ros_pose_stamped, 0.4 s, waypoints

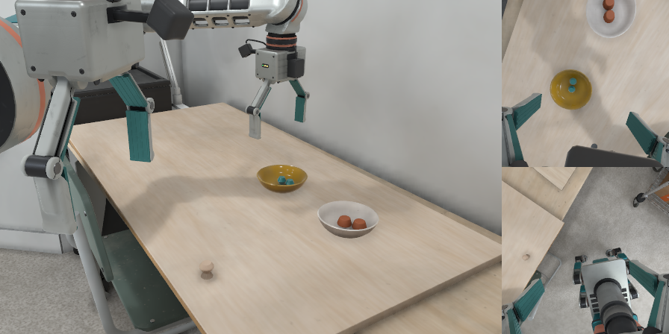R 412 78 316, 0 0 -100, 0 -100 0, 144. L 479 689 179, 0 0 -100, -50 -87 0, 144. Camera 638 -290 521, -20 89 -40, 97 22 1
right_pose: {position: {x: 0.4115, y: 0.0782, z: 0.3158}, orientation: {x: -1.000, y: 0.000, z: 0.001, w: 0.000}}
right_gripper: {position: 0.1439}
left_pose: {position: {x: 0.4790, y: 0.6894, z: 0.1788}, orientation: {x: -0.966, y: 0.258, z: 0.002, w: 0.001}}
left_gripper: {position: 0.1440}

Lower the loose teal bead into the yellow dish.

finished: true
